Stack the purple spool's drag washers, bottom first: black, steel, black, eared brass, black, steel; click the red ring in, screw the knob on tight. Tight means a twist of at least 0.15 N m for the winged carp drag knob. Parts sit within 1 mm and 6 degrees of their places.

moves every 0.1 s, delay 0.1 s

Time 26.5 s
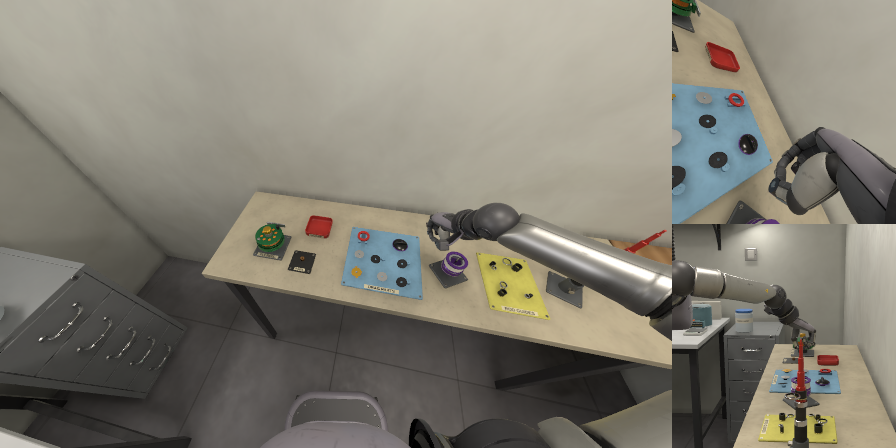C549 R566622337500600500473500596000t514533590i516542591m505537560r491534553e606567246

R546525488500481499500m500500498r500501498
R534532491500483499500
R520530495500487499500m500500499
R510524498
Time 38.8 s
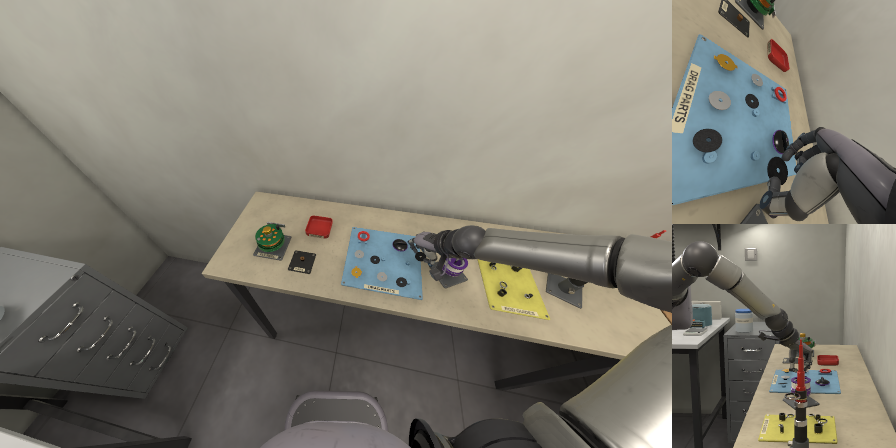C549 R562639336514599504444504583016t514519591i515557593m505538553r491535548e596550262

R539481493497488507500i501492496r500501499
R546482490496485508500
R546489489496484509500
R541498491497485508500
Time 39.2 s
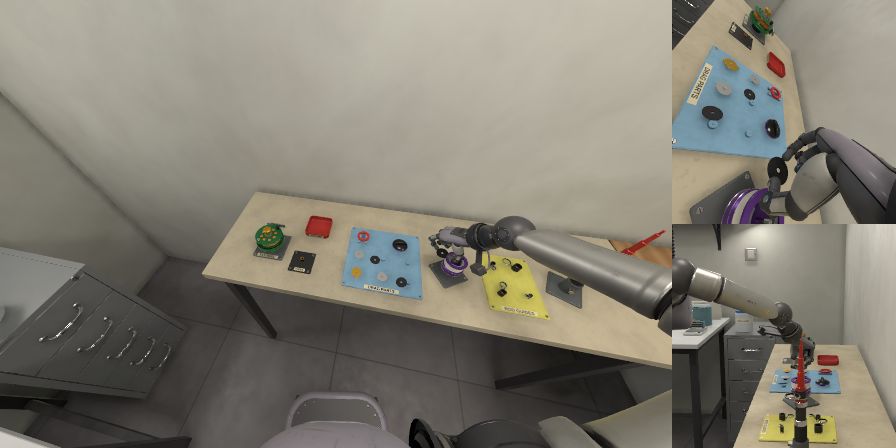C549 R575633334505600502433502574016t514519591i514558592m505538553r491536547e605564250

R527506494498489506500
R514510497
R505508499
hold
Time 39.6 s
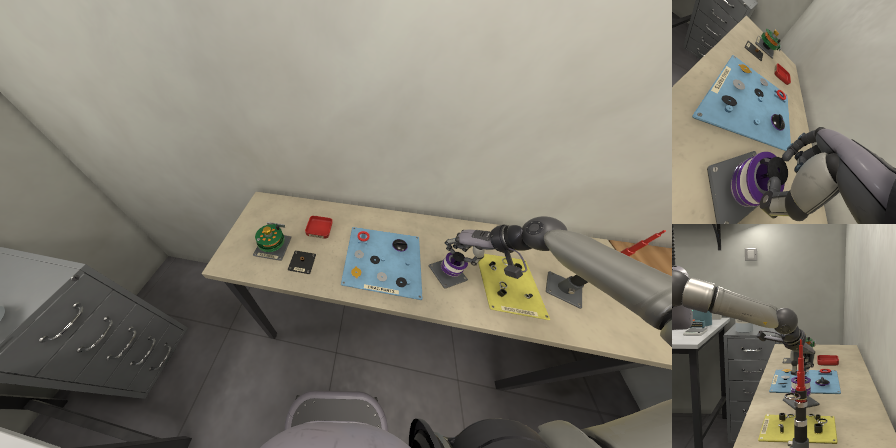C549 R582636333499600500426500568016t514519591i514558592m505538553r491536547e606568249

R499501500500500499500
hold
hold
hold
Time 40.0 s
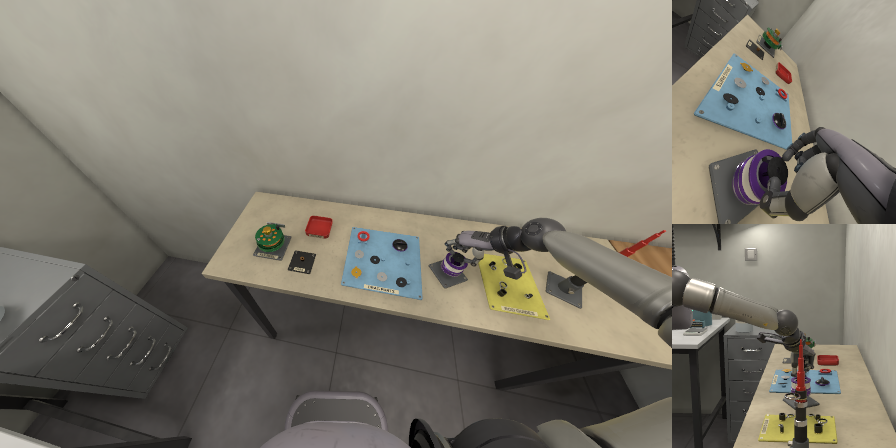C549 R582636333500600500426500568016t514519591i514558592m505538553r491536547e605568249

R499500499
R499501499
R499503499
R499504499
R499505500
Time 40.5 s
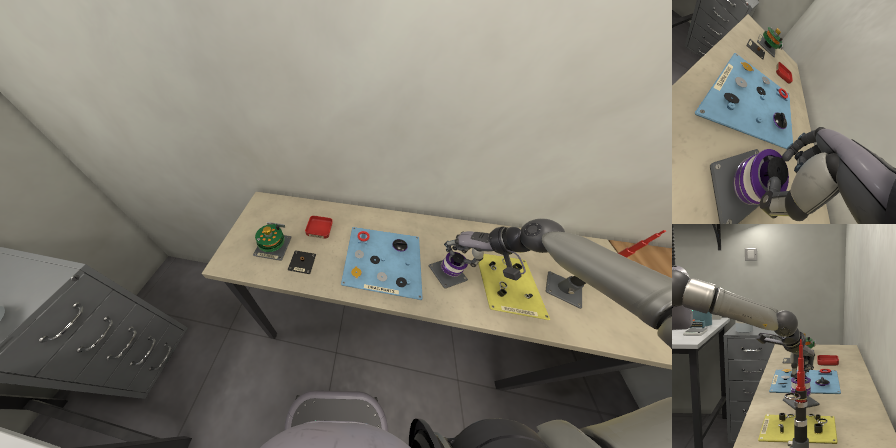C549 R582637333500600500426500567016t514519591i514558592m505538553r491536547e606568250

R499505500
R499504500
hold
hold
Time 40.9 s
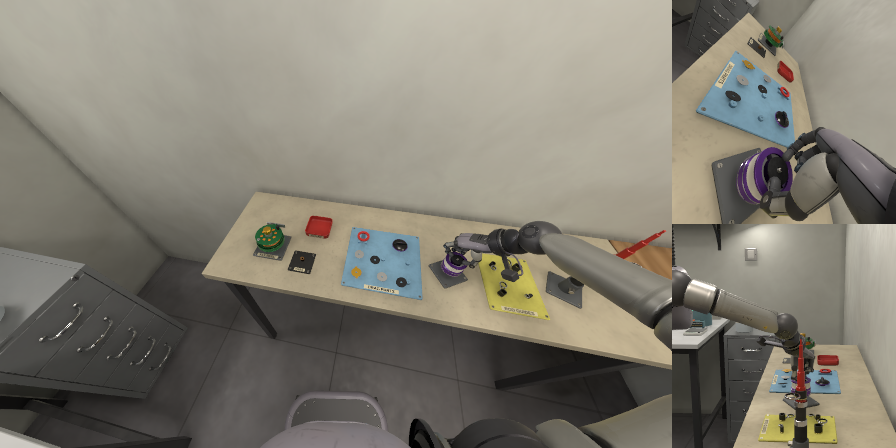C549 R582639333500600500426500568016t514519591i514558592m505538553r491536547e605568250

hold
Rt500503499i500496499
R499498499t500499500i500499500
R499497499t500498500i500502500
R499496499t500497500i500503500
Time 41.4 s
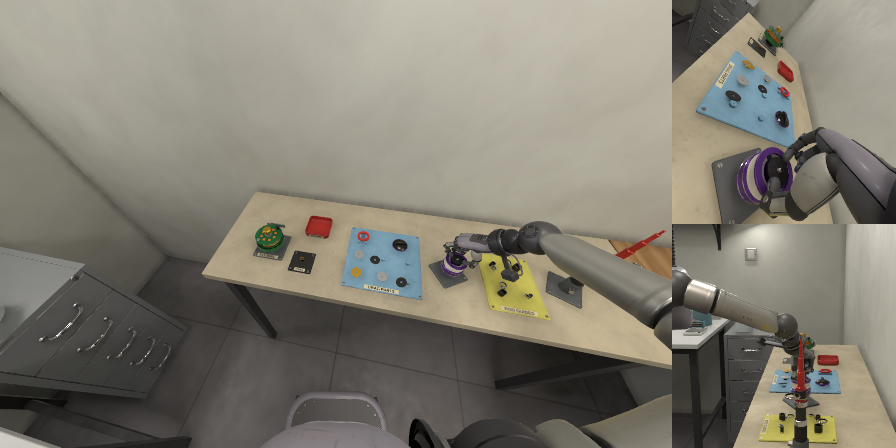C549 R582639332500600500426500568016t514518591i514557592m505538553r491536547e605568250

R499492500t499495500i499507500m500500501r500500501
R497490500t499497499i499505499m500499505r500499504
R487491499500502500500
R474494497500503500500m500500505r500499505
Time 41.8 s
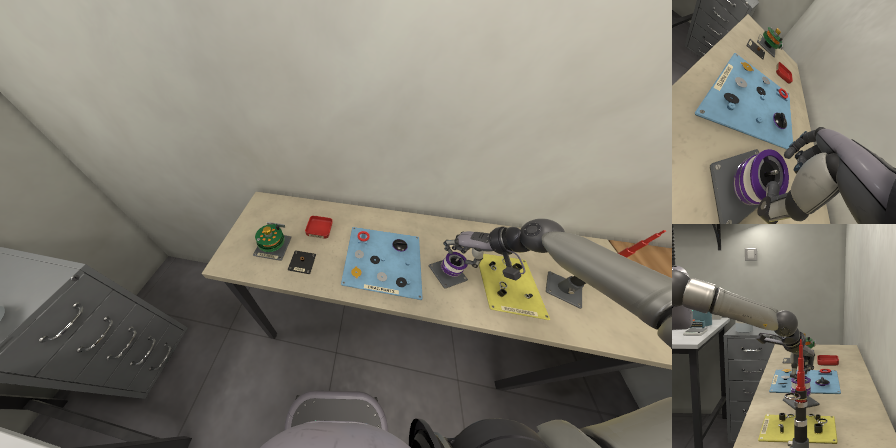C549 R581636332500600500426500568023t513515590i513564592m505537556r491535550e605568249

R459500496500504500500m500500505r500499504
R448505495500504500500m500500505r500499504
R442510494500505500500e493484514
R440513494501505500500e488477522
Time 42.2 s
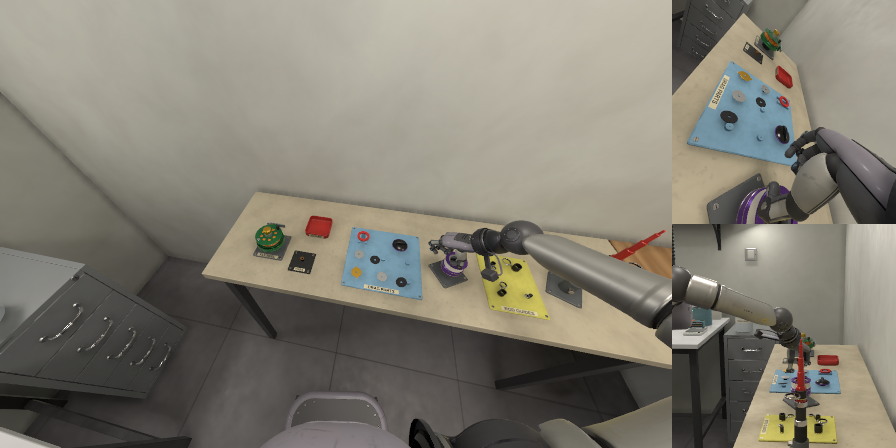C549 R567637331501600500430501571023t513515590i513564591m505537562r491534555e604564251

R440515493500505500500r500500501
R440516494500504500500
R443516494500504501500
R446515494500503501500e423443563
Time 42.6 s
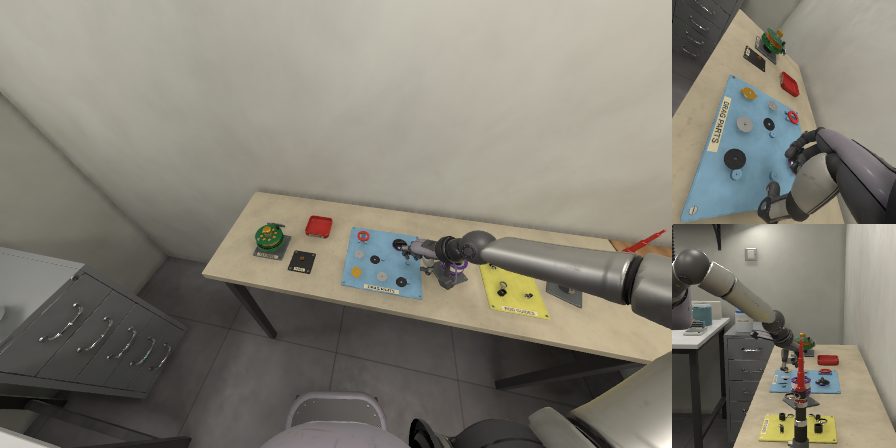C549 R547642329501600500434501575023t513515590i513564591m505537562r491534555e594550265

R452514494500504501500e413452558
R458514495e417469548
R469514496501503500500e437487534
R482514498
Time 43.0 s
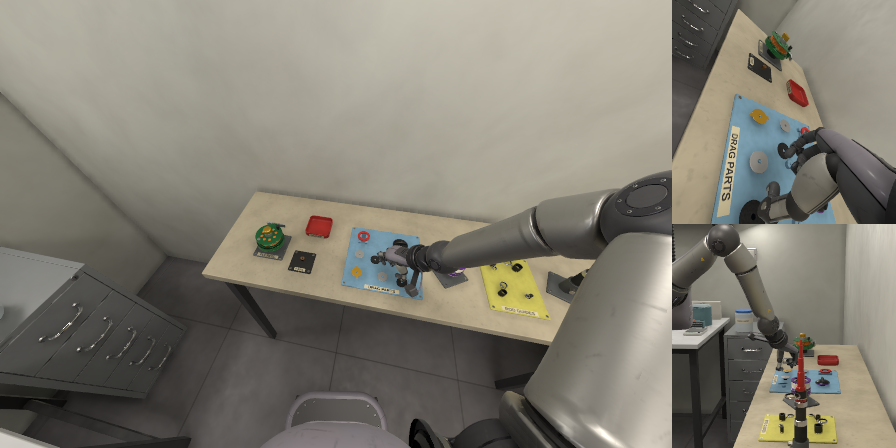C549 R534647327500600500437500577023t513515590i513564591m505537562r491534555e567537281

R492511499
hold
hold
hold
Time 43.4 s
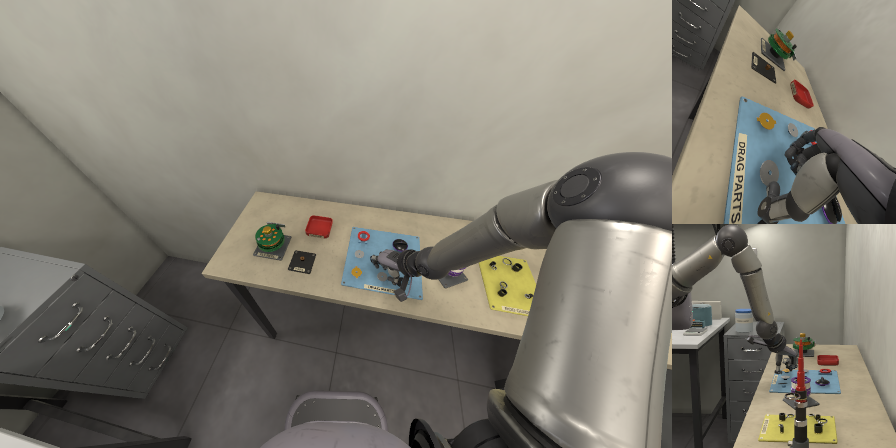C549 R532650327500600500437500578023t513515590i513564591m505537562r491534555e563538285

hold
R499505499
R499510499
R499511499
R499509500t500504500i500496500
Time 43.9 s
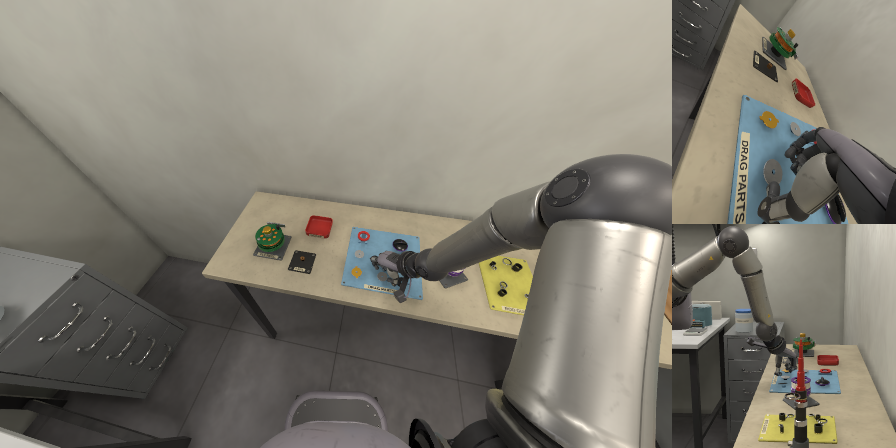C549 R532653326500600500437500578023t513515590i513564591m505537562r491534555e562540286

R499505500i501495500
R499503500i501495500
Rt501502500i501495500
Rt501503500i501495500
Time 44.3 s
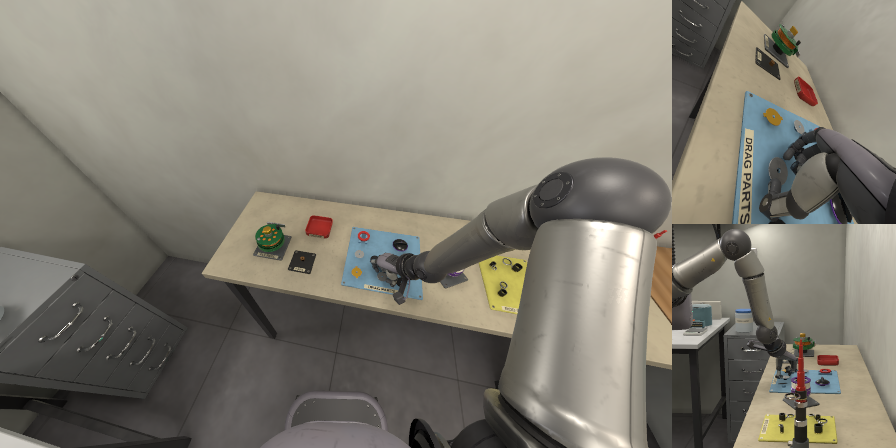C549 R531654326500600500437500578016t514518590i514558591m505537562r491534555e561541287

Ri500495500
Rt500499500i500499500
Rt500502499i500497498m500500499r500500499
Rt500505498i501495497m500500497r500500497
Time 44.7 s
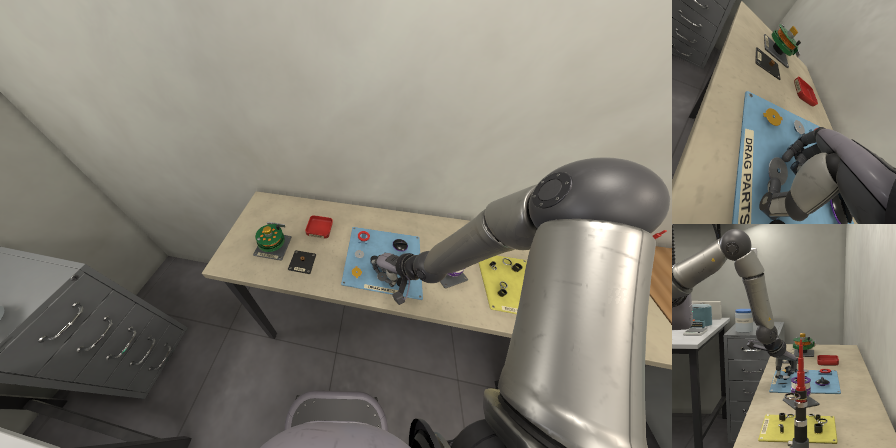C549 R531654327500600500437500578015t514518590i514556592m505537562r491534555e561541287

Rt500506498i501494497
Rm500500497
R499498500m500500497r500500498
R499495500r500500498
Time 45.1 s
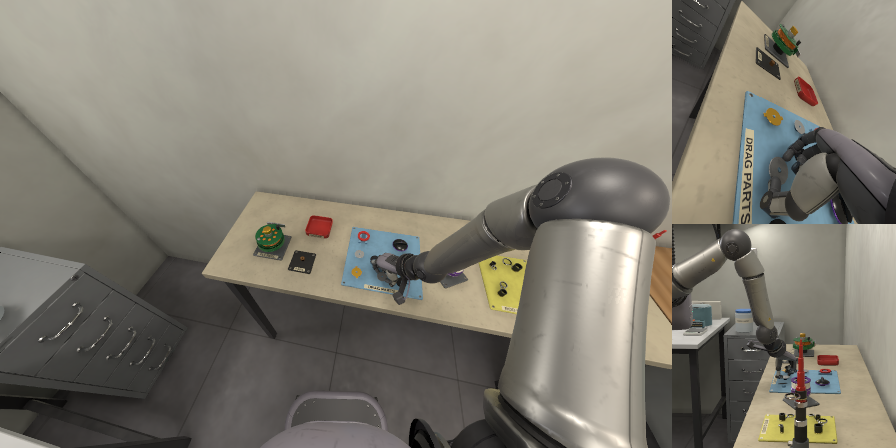C549 R532654326500600500437500578015t514519591i514557591m505537558r491534552e561541287

R506490500m500500497r500500498
R517485501500498500500
R526483502500497500500m500500498r500500498
R531483502500496500500m500500498
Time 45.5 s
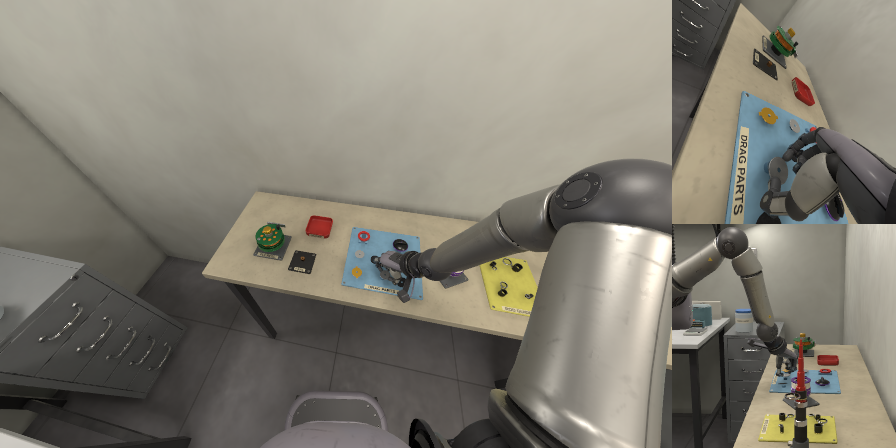C549 R536651327500600500436500577015t514520591i514557591m505537556r491534550e570540282

R531484503
R533483504500498499500m500500498r500501498
R540480505500498499500e570552438
R549476505500497500500e556553439
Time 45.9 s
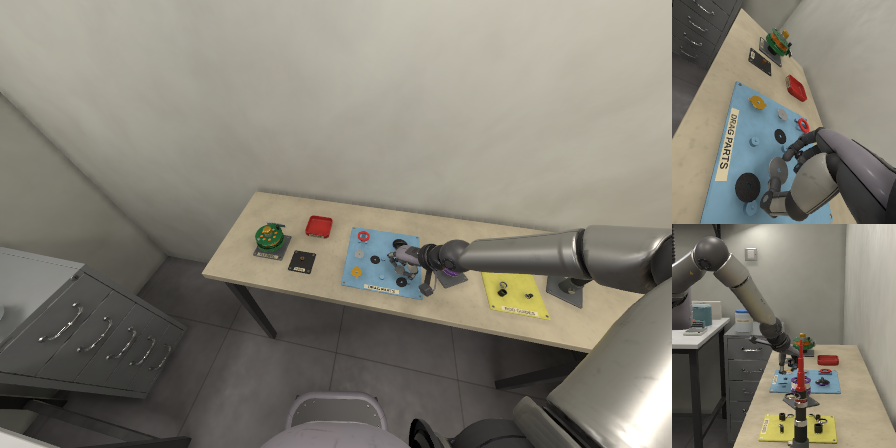C549 R547645329501600500433500575015t514520591i514557591m506537553r491535548e594552266

R555474503500496500500
R557474503500495501500m500501499r500501499
R558477504500495500500
R558479505500495500500
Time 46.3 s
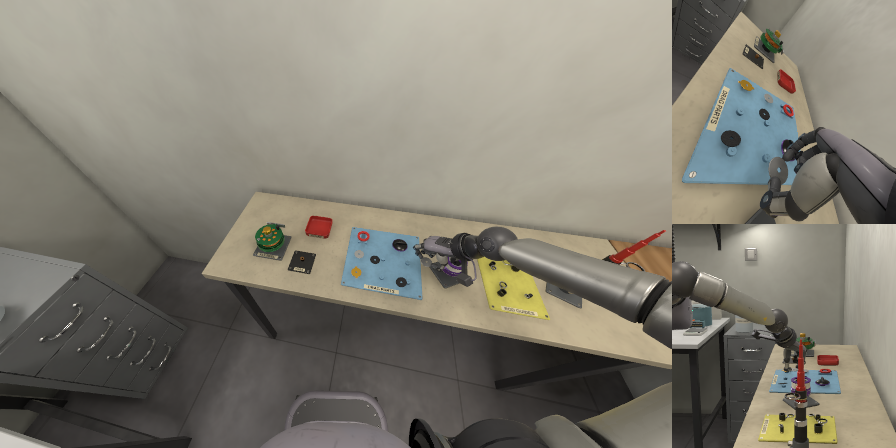C549 R565637331500600500430500571015t514520591i514557591m505538553r491536547e605565251

R553487504500495500500
R544495504500496500500
R529504502
R515509501
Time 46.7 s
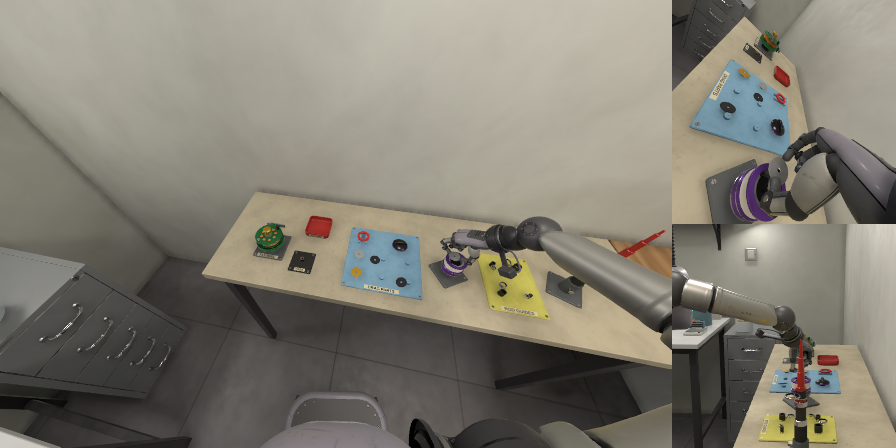C549 R581635332499600500427499568015t514520591i514557591m505538552r491536547e606568248

hold
R500504500
hold
hold
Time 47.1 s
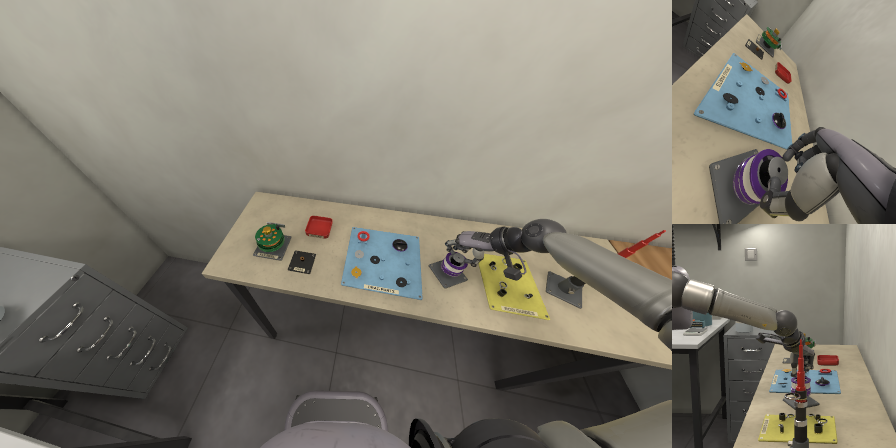C549 R582637333500600500427500568015t514520591i514557591m505538552r491536547e606569249

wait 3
R499500500
hold
R500502500
R500503500
R500505499
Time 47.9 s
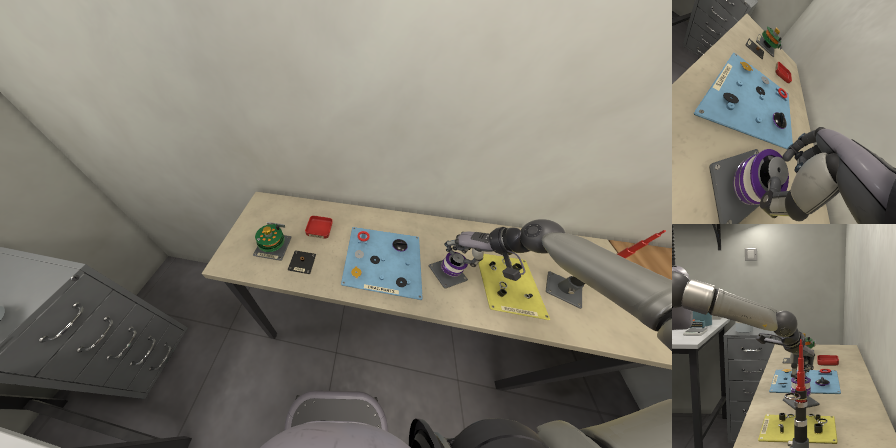C549 R583637333500600500427500568015t514520591i514557591m505538552r491536547e606569249

R499505500
R499504500
hold
hold
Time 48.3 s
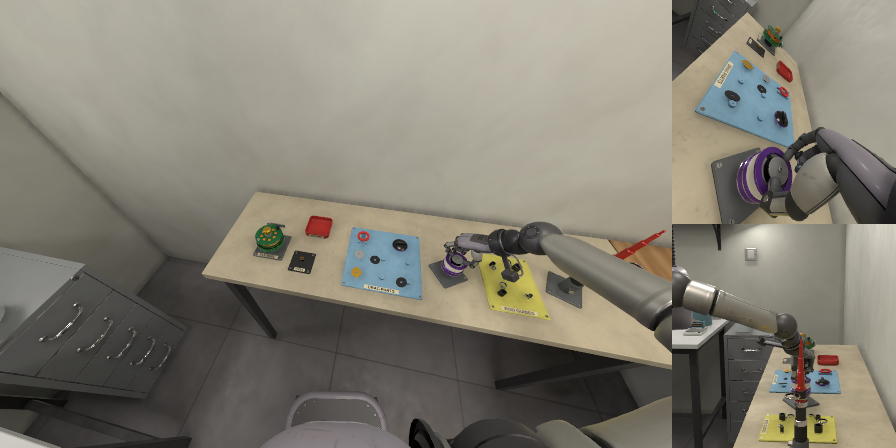C549 R583639333500600500427500568015t514520591i514557591m505538552r491536547e606569250

R499499499
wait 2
Rt499503499i500497499
R499498500t500499500i500499500
R499497500t500498500i500502500
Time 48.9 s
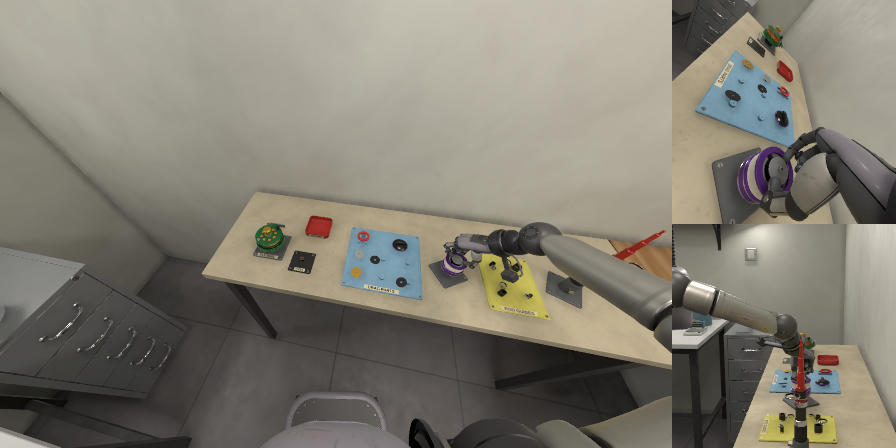C549 R583639333500600500427500568015t514520591i514557592m505538552r491536547e606569250

R499495500t500497500i500503500
R499492499t499495500i499506500m500500502r500499501
R497489500t499497500i499505500m500499505r500499504
R487486502500501500500r500498505
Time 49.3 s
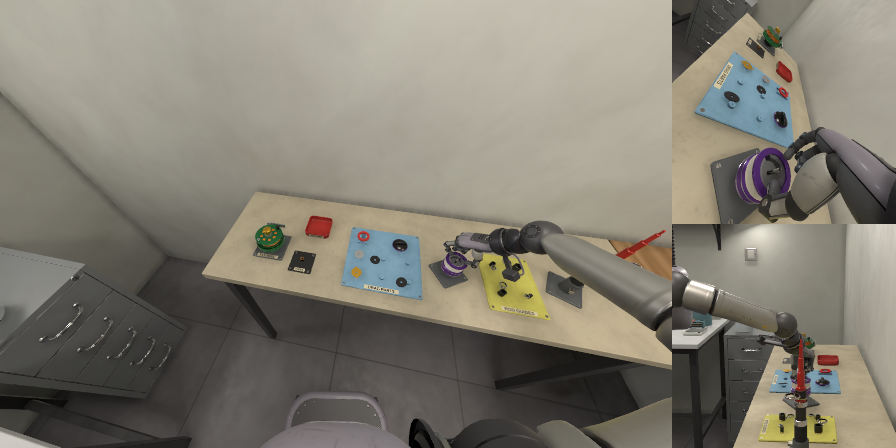C549 R582636333500600500427500568022t513515591i514563592m505537555r491535549e606569249

R474486505500503500500m500500505r500498505
R457492508500505500500m500500505r500499505
R444500510500506500500m500500505e490481522
R437508512500506500500e484477532
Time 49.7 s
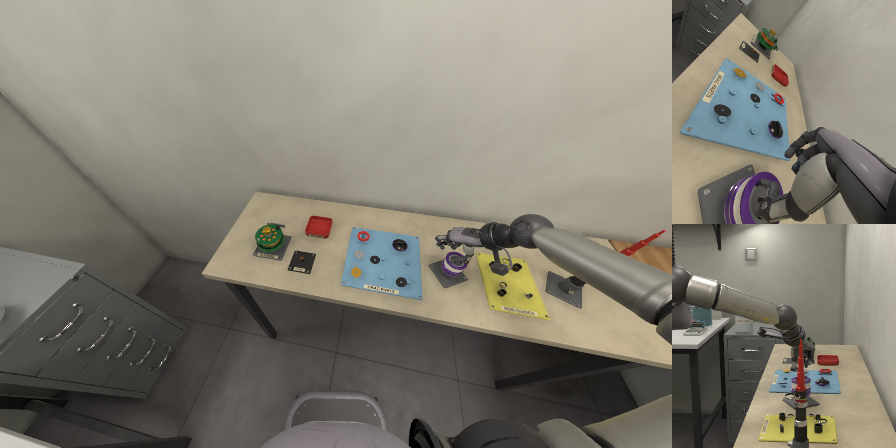C549 R571634335500600500430500571022t513515591i513563592m505537561r491533554e604564252

R435515512500506500500e477474541
R435520512500506500500e468471549
R435523512500506500500r500500501
R435524511500506501500
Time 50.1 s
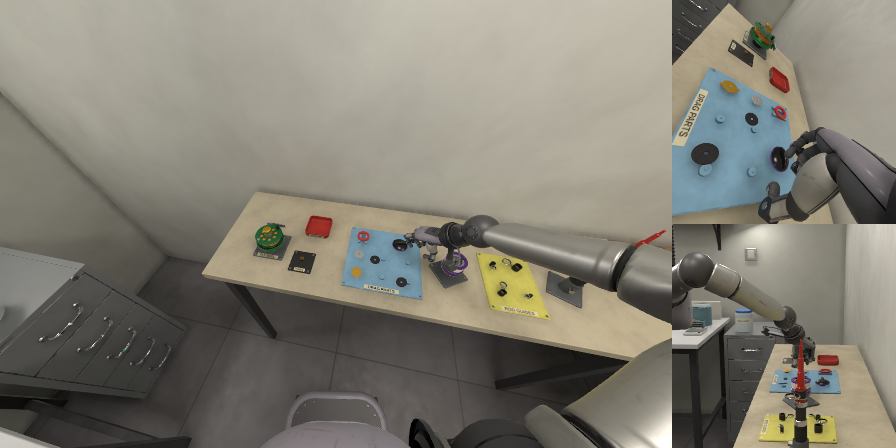C549 R550640339501600500435500576022t513515591i513563592m505537562r491533555e594554268

R437525511500506501500
R445524509500506500500
R455521508501505500500
R471517505
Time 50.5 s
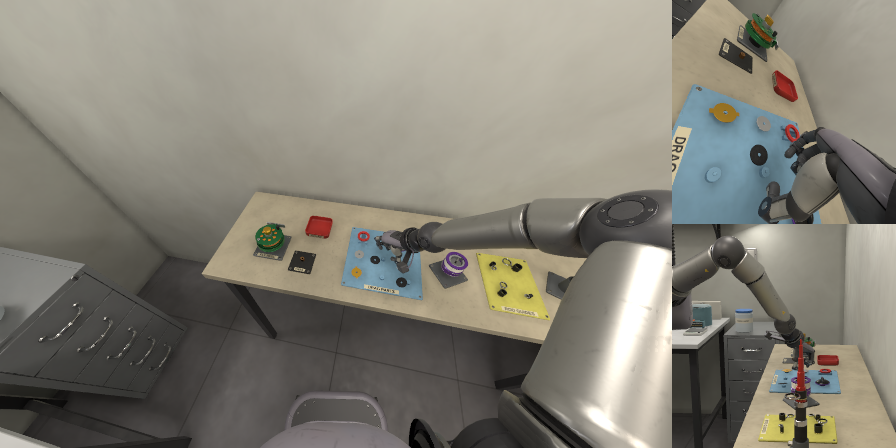C549 R530649342500600500441500580023t513515591i513563592m505537562r491533556e570545285

R485514502
R495509500
hold
hold
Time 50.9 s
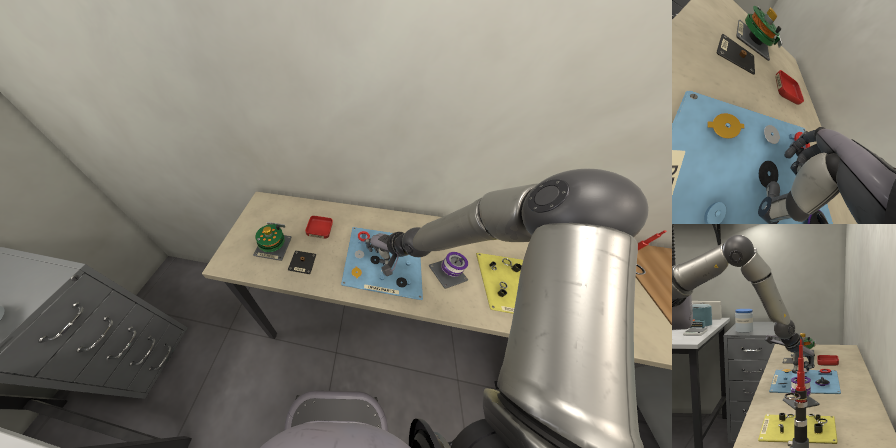C549 R528652342500600500441500581023t513515591i513563592m505537562r491533556e563546289

hold
hold
R499505500
R500510500
R500512500
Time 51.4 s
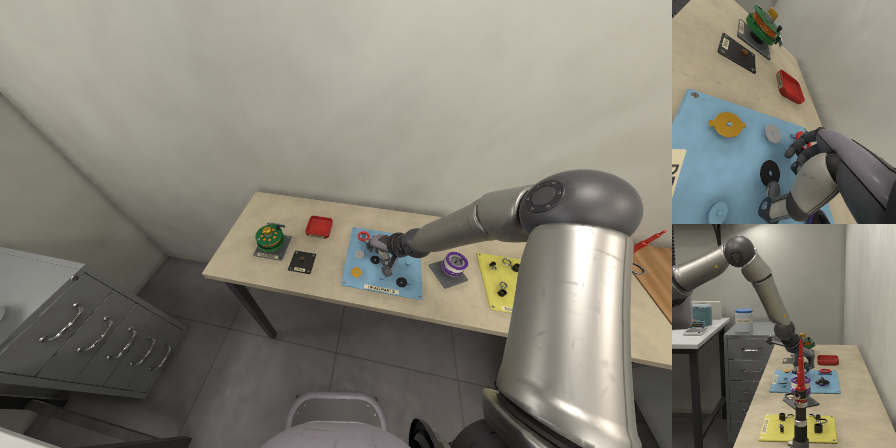C549 R528654342500600500441500581023t513515591i513563592m505537562r491533556e562547290

R500510500t501505500i501496500
R499506500t501506500i501495500
R499503499i501495500
Ri500495500
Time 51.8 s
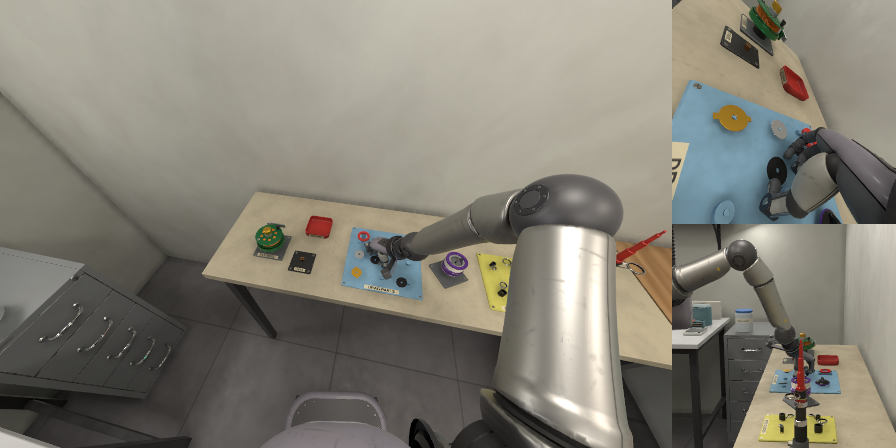C549 R528657342500600500441500581015t514520591i514559592m505537562r491533556e562549291

Ri500495500
Rt500498499i500498499
Rt500501498i501497498m500500498r500501498
Rt500505497i501495497m500500497r500500497
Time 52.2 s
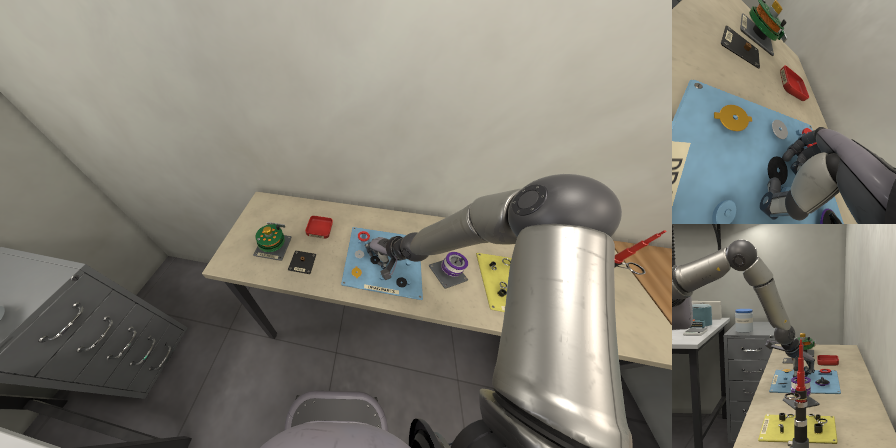C549 R528657342500600500441500581016t514518591i514557591m505537562r491534555e562549291

hold
Rt501507498i501493498m500500497r500500498
Rm500500497r500500498
R499498500r500500498
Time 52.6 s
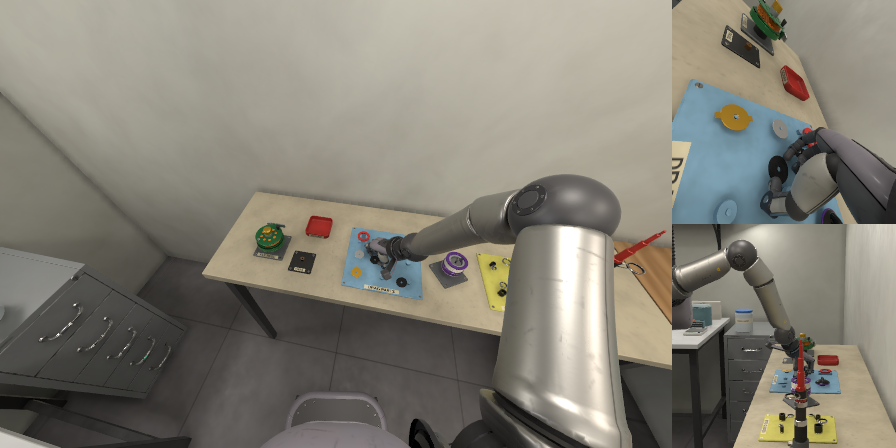C549 R528657342500600500441500581015t514519591i514558591m506537558r491534552e562549291

R499495500t500506498m500500497r500500498
R501487499500499500500
R505476498500498500500m500500498r500500498
R511464497500497500500m500500498r500501498
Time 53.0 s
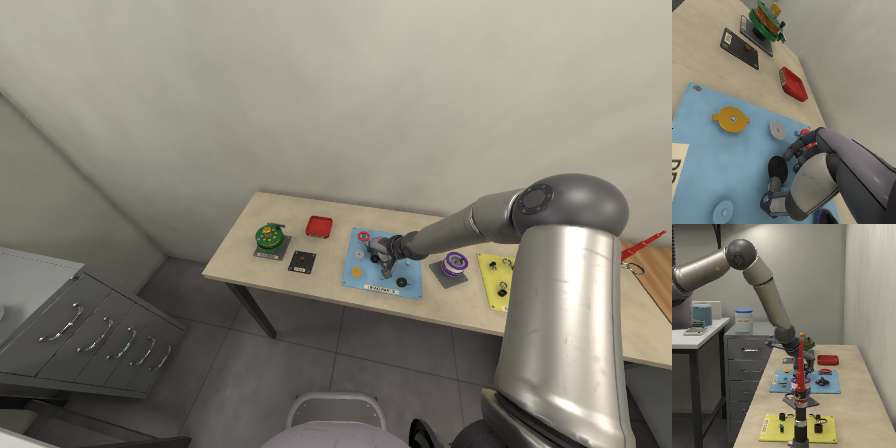C549 R529653342500600500440500580015t514519591i514558592m506537555r491534550e564547289

R519454495500496500500
R527449494500496500500
R535448492500495500500m500501499r500501498
R541452491500495500500
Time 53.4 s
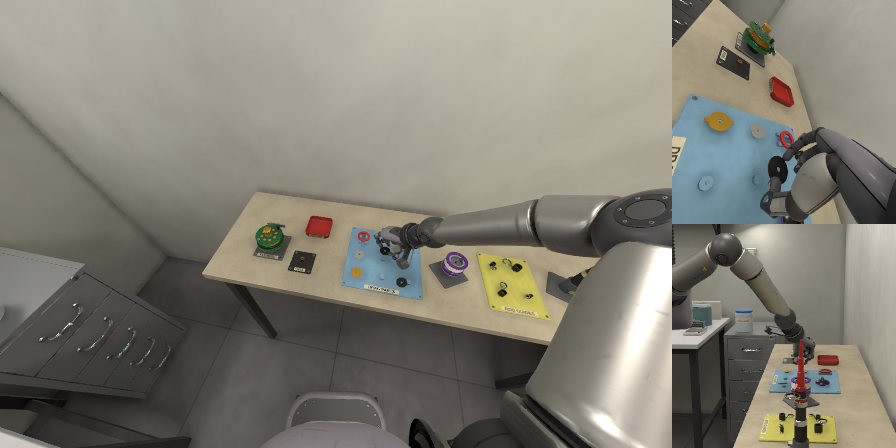C549 R537638341500600500437500578015t514519591i514558592m506537554r491535548e582546276

R546458490500495500500
R551465489500495500500
R555472488499495500500
R558480487499495500500
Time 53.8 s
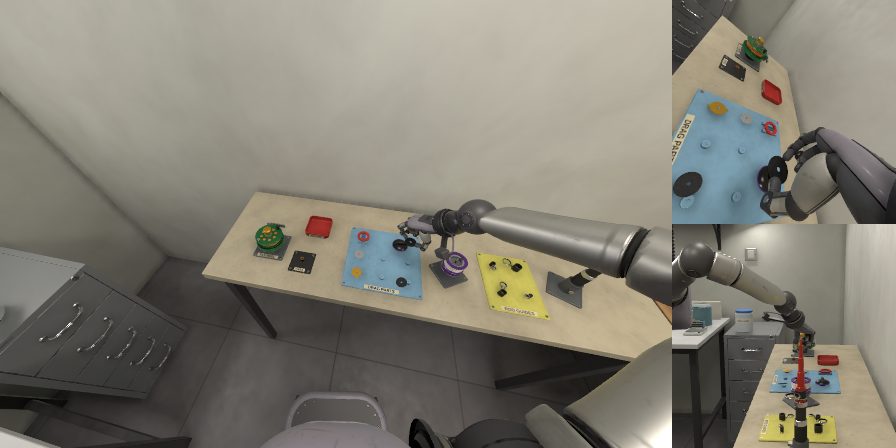C549 R553625338500600501433499574016t514519591i514558592m506538553r491535547e598553259

R559489487499496500500
R559501487500496500500
R556515488500496499500
R547526490500496499500
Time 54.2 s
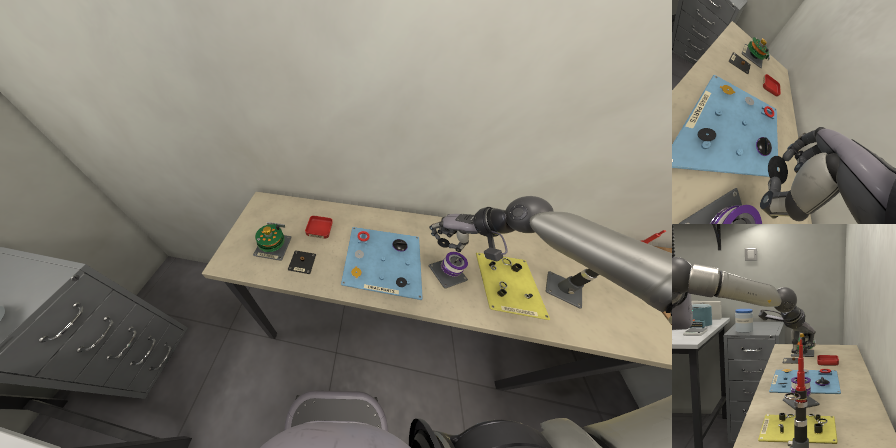C549 R573624334499600501429499571016t514519591i514558592m506538553r491535547e605563249

R534532493500496499500
R521531496
R510524498
R503516499500499500500
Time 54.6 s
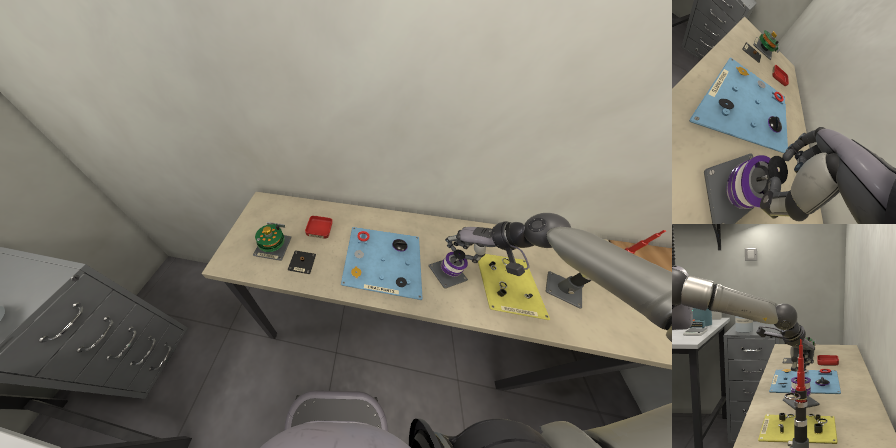C549 R582634333500600500427500568016t514519591i514558592m506538553r491535547e606567248

hold
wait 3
R499500500
hold
R499503500
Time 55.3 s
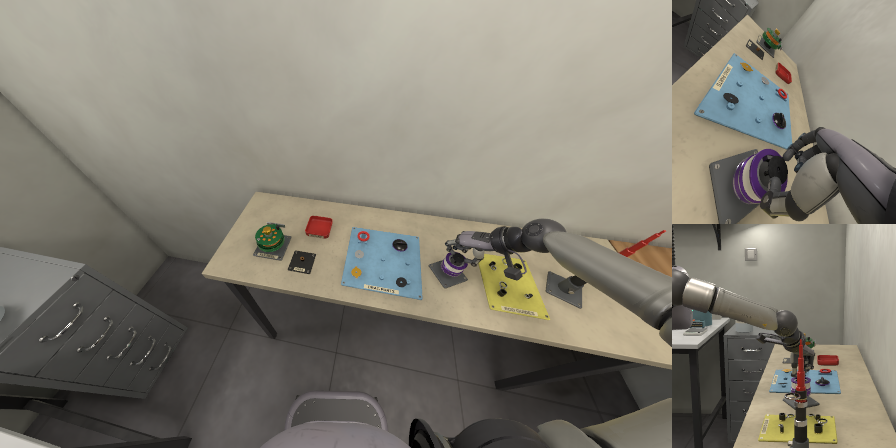C549 R583637333500600500426500568016t514519591i514558592m506538553r491535547e605567249

R499504500
R499506499
R500506500
hold
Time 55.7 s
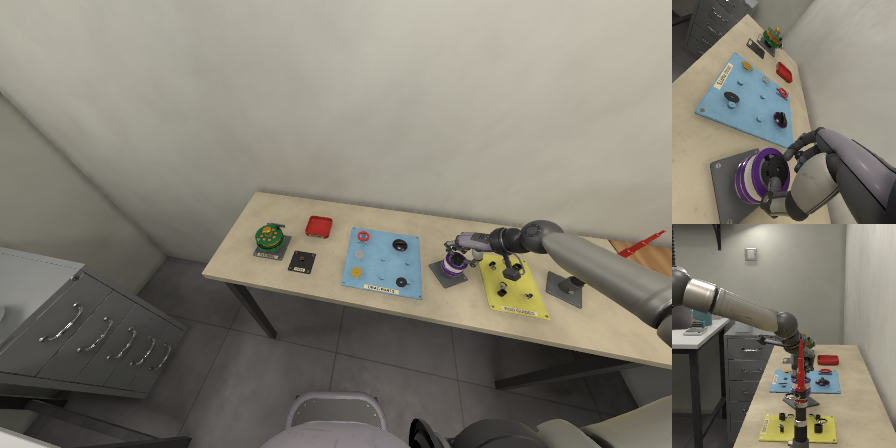C549 R583638333500600500426499568016t514519591i514558592m506538553r491535547e605568250

hold
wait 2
R499498499t500503499i501496499
Rt499500500i500499500
R499497499t500498500i500502500
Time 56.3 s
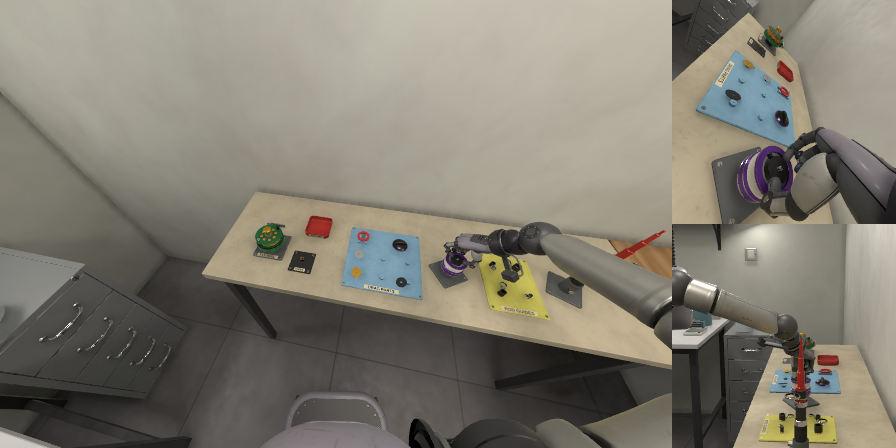C549 R583639333500600500426500568016t514519591i514558592m506538553r491535547e605568250

R499496500t500497500i500503500
R499492500t500495500i499506500
R496489499500499500500t500497500m500499504r500499504
R485488499500493500500m500498506
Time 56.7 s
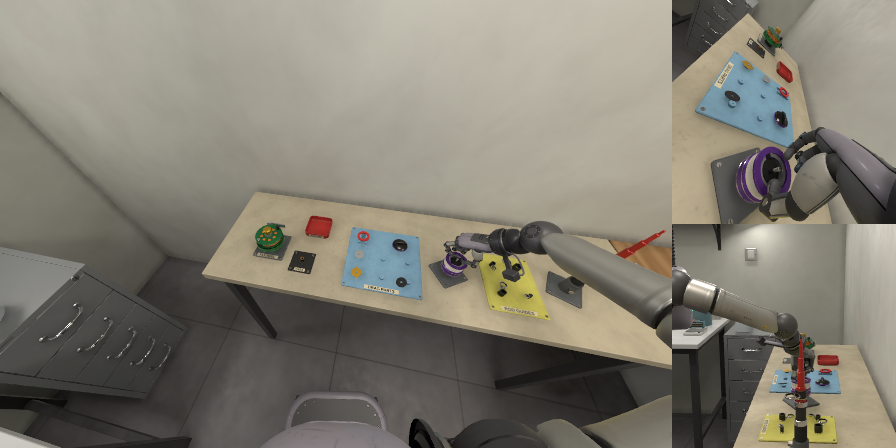C549 R583638333500600500426500568021t514516591i514562592m506538553r491535547e605567250

R471489499500486500500m500499506r500499505
R453493499500481499500m500500505r500499505
R440498499500479499500m500500504
R432503499500478500500r500500503e487490530
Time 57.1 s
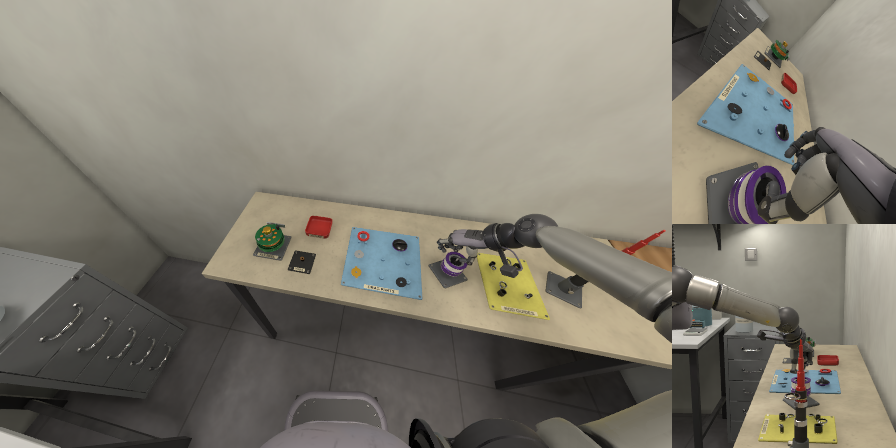C549 R573635332500600500417500556022t514515591i513564592m506537560r491534553e603564254

R429506498500478500500e484492534
R429509498500478500500
R429511498500478500500
R429514498500478501500
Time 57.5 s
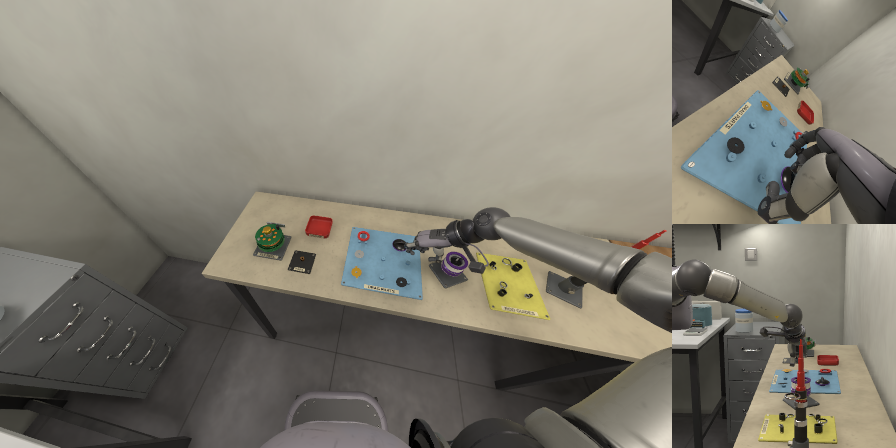C549 R550637331501600500406501533022t514515591i513564592m505536562r491534555e597561266

R430515498500478501500
R431518498500478501500
R433519498500478500500
R441520498500480500500
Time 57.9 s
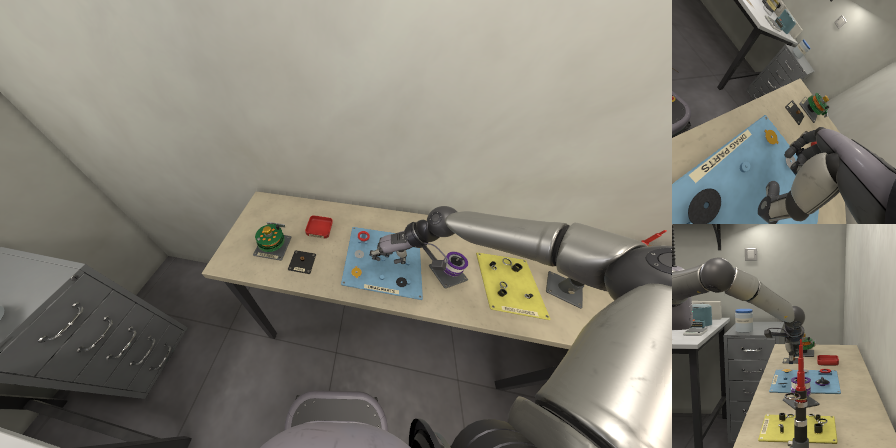C549 R527642331500600500400500508022t514515591i513564592m505536562r491534555e586562281

R452520498500483500500
R469518498500489501500
R484515499
R495509499
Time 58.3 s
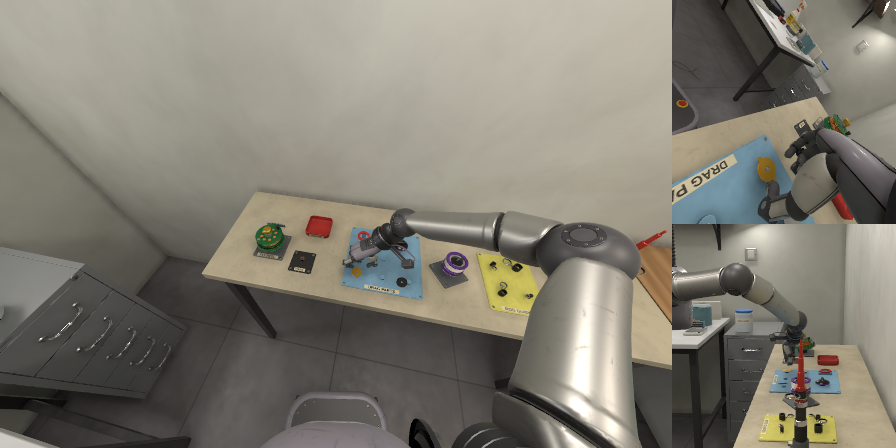C549 R513649330500600499401500490022t514515591i513564592m505536562r491534555e577566288

hold
hold
hold
R500505500
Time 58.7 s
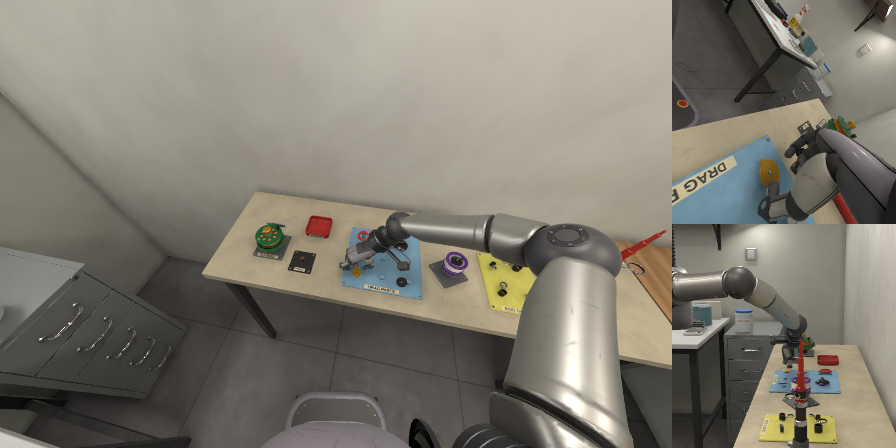C549 R512650330500600500401500489022t514515591i513564592m505536562r491534555e577567289

R500510500
R499512499
R499509499t501505500i501495500
R499506499
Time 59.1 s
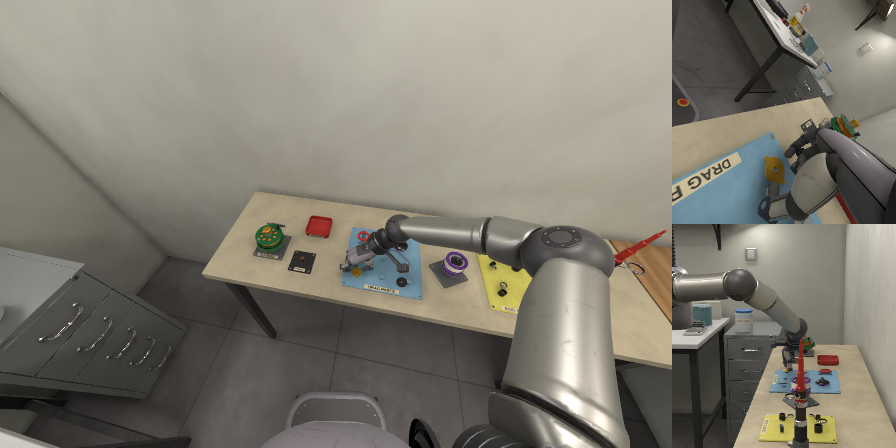C549 R512654330500600500401500489021t514516591i513563592m505536562r491534555e576569289

Ri501495500
Rt500503500i501495500
Ri501495500
Rt499498499i500498499
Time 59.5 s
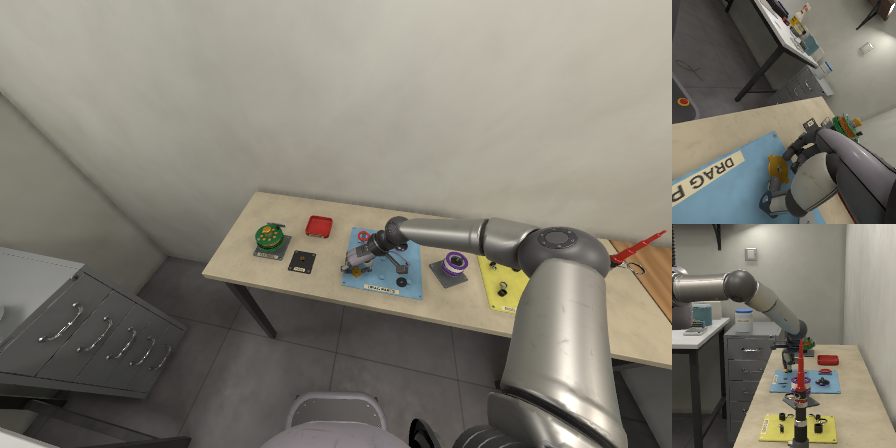C549 R512654330500600500401500489015t514519591i515558592m505536562r491534555e576570290

Rt500501498i500497498m500500499r500500499
Rt500503498i500497498m500500498r500500498
Rt500505499i500495499m500500497
Rt500505499i501494498m500500497r500500498
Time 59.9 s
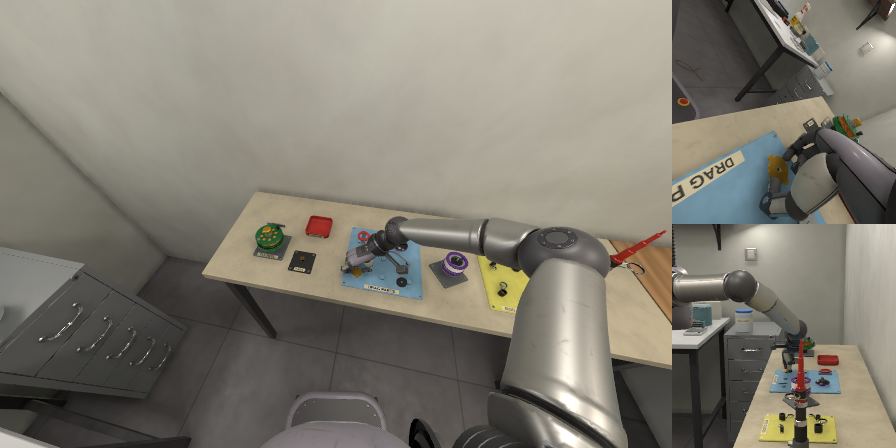C549 R512655330500600500401500489015t514519591i514558592m506536560r491534554e576570290

Rt500506498i501492497m500500497r500500498
R499498500m500500497r500500498
R499495499r500500498
R504491499500504500500m500500497r500500498
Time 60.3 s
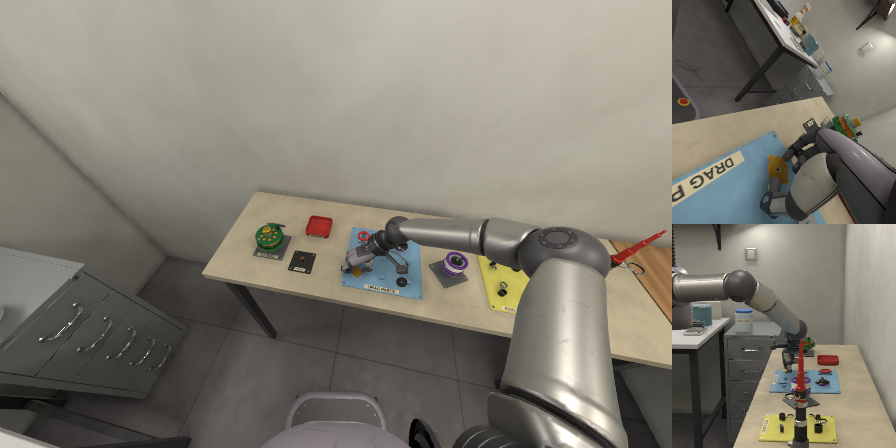C549 R512654330500600500401500489015t514519591i514558592m506536557r491534551e576569289

R513487499500512500500
R525484500500519500500m500500498r500501498
R537482500500523500500
R545481500500524500500m500501498r500501498
